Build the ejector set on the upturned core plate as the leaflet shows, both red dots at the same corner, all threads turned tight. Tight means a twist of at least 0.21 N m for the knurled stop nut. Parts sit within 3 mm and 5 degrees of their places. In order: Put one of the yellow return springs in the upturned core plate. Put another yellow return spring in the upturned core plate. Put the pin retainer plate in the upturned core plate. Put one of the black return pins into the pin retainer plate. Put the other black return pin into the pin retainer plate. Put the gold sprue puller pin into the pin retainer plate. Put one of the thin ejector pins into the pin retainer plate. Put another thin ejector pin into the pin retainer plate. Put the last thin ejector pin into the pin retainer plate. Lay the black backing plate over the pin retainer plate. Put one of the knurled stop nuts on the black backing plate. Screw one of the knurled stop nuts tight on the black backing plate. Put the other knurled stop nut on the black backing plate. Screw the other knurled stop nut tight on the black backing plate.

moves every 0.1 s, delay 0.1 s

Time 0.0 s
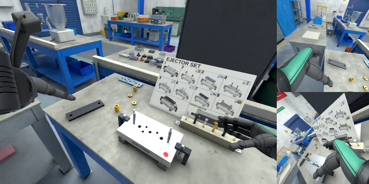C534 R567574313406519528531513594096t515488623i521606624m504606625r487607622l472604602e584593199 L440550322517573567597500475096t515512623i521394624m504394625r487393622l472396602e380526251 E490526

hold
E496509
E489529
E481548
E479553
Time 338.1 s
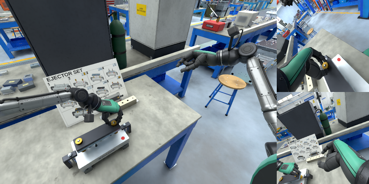C540 R547565373417555486484500599016t515525624i515568625m506544574r490540566l478539560e594580281 L470622342501600500409501458019t515475624i524439626m506442624r490460563l479461557e398544274 E485539

Lt502477493
L500500499499501500500t502475492i497515494r500500497l500500498
L500500499500508500500t503473491i497516494m500510495l500500498
L501499498500515500500t503471490i497517494m500511495r500499497
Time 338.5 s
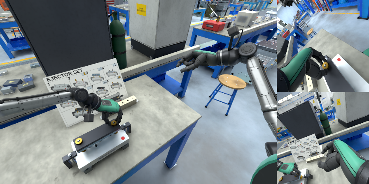C540 R547565373417555486484500599016t515525624i515568625m506544574r490540566l478539560e594580281 L470622342501600500408501460018t515474624i524439626m506442625r490460560l479461554e398545274 E485539

L501499497500518500500l500499498
L501499496500519499500t500471490i496519493
L502499495500520499500r500499499l500499499e511506507
L502499494500520500500
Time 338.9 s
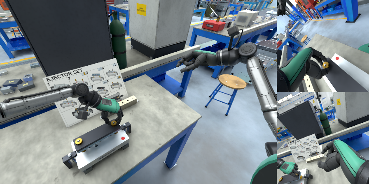C540 R547565373417555486484500599016t515525624i515568625m506544574r490540566l478539560e594580280 L470622342502600500401502485017t519473624i526438627m505443625r490459557l479460552e402549275 E485539

L502499494499520500500t496472490i495520492m500509495r500499499l500499499
L501499493499520500500
L501499493500520500500t493472490r499499499l500499499
L501498492499520500500
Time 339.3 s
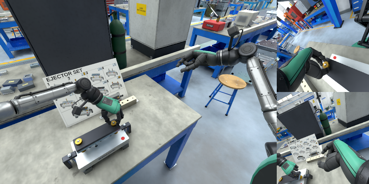C540 R547565373417555486484500599016t515525624i515568625m506544574r490540566l478539560e594580280 L470622342501600501401501512017t521473624i525437627m505445624r490458556l478459551e408551278 E485539

L500498492499520500500
L500498491499521501500t497472490i496519493m501509495r500499500
L499498490499521501500e518497509
L498498490499519500500
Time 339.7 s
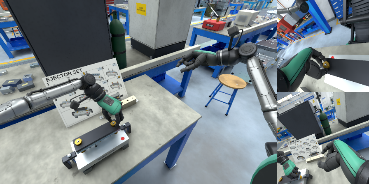C540 R547565373417555486484500599016t515525624i515568625m506544574r490540566l478539560e594580279 L471622341501600500408501539015t516472624i523437627m505447624r490457556l478458551e416551282 E485539

L497498490499512500500
L497498490
L496498490499502501500
hold
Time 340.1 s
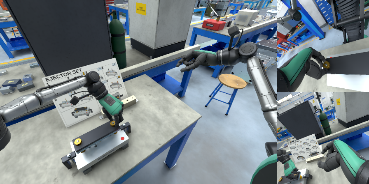C540 R547565373417554486484500599016t515525624i515568625m506544574r490540566l478539560e594580280 L471622341502600500414502551013t513472624i522438626m506448623r490457556l478458550e419551283 E485539

L496498491t504480494i499514495m500504497
L496498493499500501500t501493499i500505499m500501499
L496498495499499501500t500501500i500499500m500499500
L496498496499498501500t500501500m500498500
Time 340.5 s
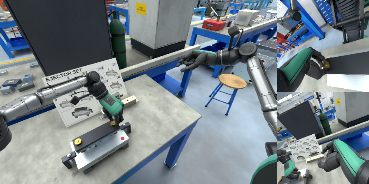C540 R547565373417554486484500599016t515525624i515568625m506544574r490540566l478539560e594580280 L471622341502600500414502551015t513473624i523438627m506448623r490457556l478458550e419552283 E485539

L497499496500498501500t501501500i499498500m500498500
L497500497500494501500t501502500i499498500m500498500
L497500497499488501500t501504499i500494499m500493500r500501501l500501501
L498500497499475501500t502510500i501490499m501483501r500500503l500501503
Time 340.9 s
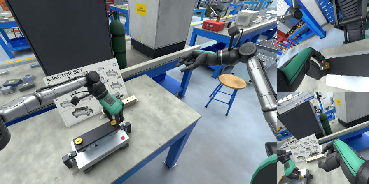C540 R547565373417555486484500599016t515525624i515568625m506544574r490540566l478539560e594580280 L471621342501600500411501545021t512476624i522435627m505444624r490457556l478459550e416552283 E485539

L498500498500462501500t503508500i501493499m501480500r500501504l501502506e460494481
L499499500500457500500t502503501m501486501r500503505
L500499501500458499500t501497501i501500500m500497501r500503504l500500502
L500500501500462500500t500496500m500502501r500502504l500500502e476484486
